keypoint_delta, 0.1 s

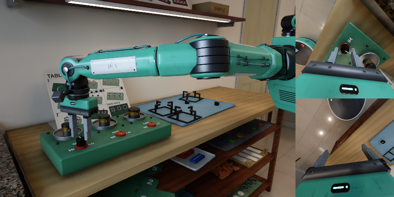R 775 85 1220, 0 100 0, -100 0 -8, 110. L -210 275 625, 0 100 -1, -90 0 43, 43. Base. Camera 381, 0 24 97, 100 0 0

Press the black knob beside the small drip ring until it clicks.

R500500500 L500513499499499501499499501 B500500500
